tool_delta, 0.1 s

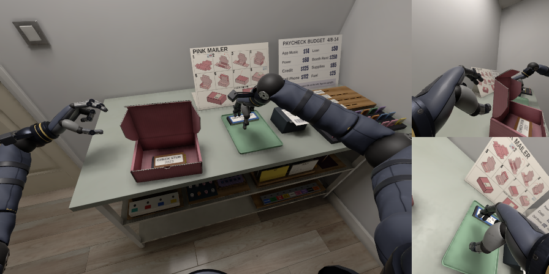R 141 424 530, 0 100 0, -23 0 97, 65, tips 15 7 125, 24 87 125, 6 87 125, -9 40 66, -21 39 59. L -347 348 432, 92 36 14, -16 68 -71, 59, tips 15 -10 125, 24 -84 126, 6 -84 125, -10 -40 66, -22 -39 60. Base. Head -12 45. Camera 1330, 0 70 71, 100 0 0

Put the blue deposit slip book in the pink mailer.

R472544505499500498501t500500500i500500500m500500500r500500499l500500500 L500500500500500500501t500500500i500500500m500500500r500500500l500500500 B500500500
